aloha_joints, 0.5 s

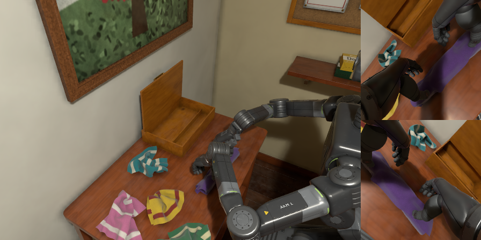R joints 64 20 -67 101 42 -89 59, 481 -8 50, -19 2 -98, 97 19 -18, 56, tips 14 11 124, 21 82 125, 4 83 126, -13 83 122, -28 85 109. L joints 70 43 -73 103 60 -71 37, 498 141 51, -19 3 -98, -90 39 19, 56, tips 15 -11 124, 21 -82 125, 4 -83 125, -12 -83 122, -27 -85 110. Torso joints 262. Camera 237 894 982, 37 -69 -62, -88 -47 0
[1.229, 0.749, -1.276, 1.799, 1.055, -1.241, 0.642, 0.59, 0.015, -0.011, 0.124, 0.021, -0.082, 0.125, 0.004, -0.083, 0.125, -0.012, -0.083, 0.122, -0.027, -0.085, 0.110, 1.116, 0.357, -1.172, 1.756, 0.740, -1.546, 1.025, 0.59, 0.014, 0.011, 0.124, 0.021, 0.082, 0.125, 0.004, 0.083, 0.126, -0.013, 0.083, 0.122, -0.028, 0.085, 0.109, 0.262]

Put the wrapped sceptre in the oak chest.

[1.071, 0.864, -1.278, 2.034, 0.585, -1.057, 0.852, 0.59, 0.015, -0.010, 0.124, 0.021, -0.081, 0.126, 0.004, -0.083, 0.125, -0.012, -0.083, 0.122, -0.027, -0.084, 0.109, 1.048, 0.403, -1.308, 1.955, 0.319, -1.511, 1.173, 0.59, 0.015, 0.011, 0.124, 0.021, 0.083, 0.125, 0.004, 0.083, 0.125, -0.013, 0.084, 0.122, -0.028, 0.085, 0.109, 0.262]
